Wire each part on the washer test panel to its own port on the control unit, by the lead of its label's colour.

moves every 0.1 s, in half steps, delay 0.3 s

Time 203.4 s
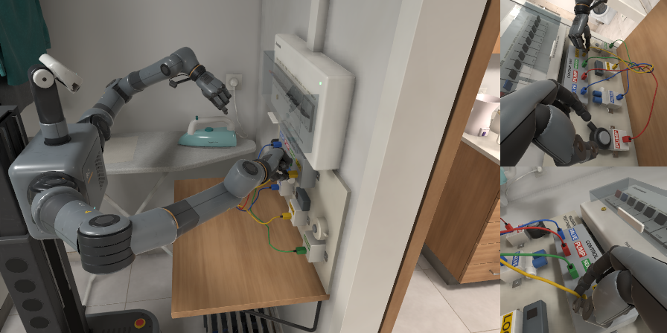C530 R534639476566567535511445583000t517536622i524554623m506545564r486542556e441618374 L482621562549585519442515580017t516477623i526430625m506456575r487459567e375625605

R502504499t502514495i499487494m500500501r500500501
R498504499t501503499i500497498m500499505r500499505
R496502499t501491501i501508500m500499509
R496500499t501488502i501511501m500501507r500498507
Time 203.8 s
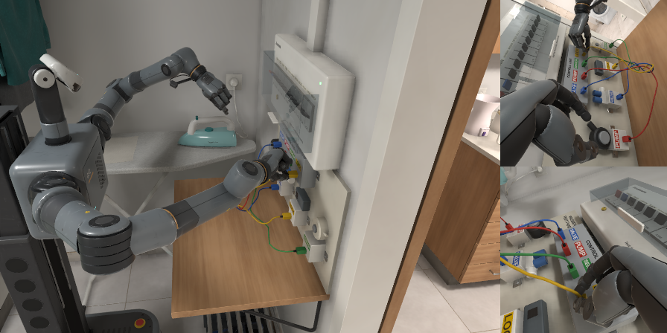C530 R534639476565567535511446583000t517538622i524555623m506545564r486542556e441618374 L483622562549585519442515580017t516477623i526430625m506456575r487459567e375625605

R496498499t500487502i501512502m500500506r500499507
Rt500493501i501506501m500500504r500499505
Rt500498500
Rm500500501
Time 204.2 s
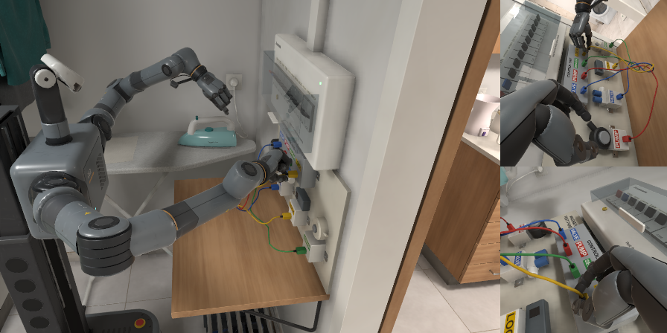C530 R533640476565567535512446583003t517533623i525561624m506544571r487541562e440618373 L483622562548585519442515580017t516477623i526430625m506456575r487459567e375625605

Rt500502500
R497498505491498496500t500505500i500496500
R496496509478496494500
R498494507478496494500t500504500i500496500
